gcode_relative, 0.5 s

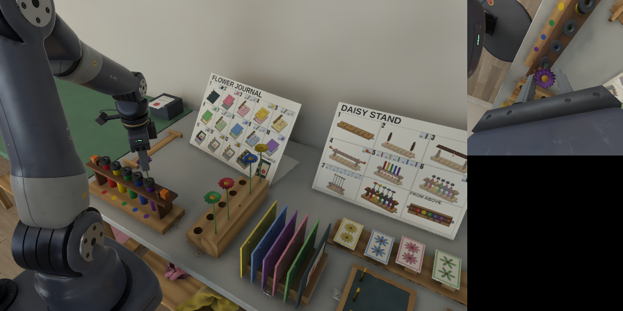R 367 141 211, -1 3 -100, 64 76 2, 41. Base. Camera -59 -439 727, 67 44 -60, 54 -84 -2

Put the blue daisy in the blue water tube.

G91 G1 X-0.2 Y0.2 Z11.6 A0.0 B0.0 C0.0 S48.4
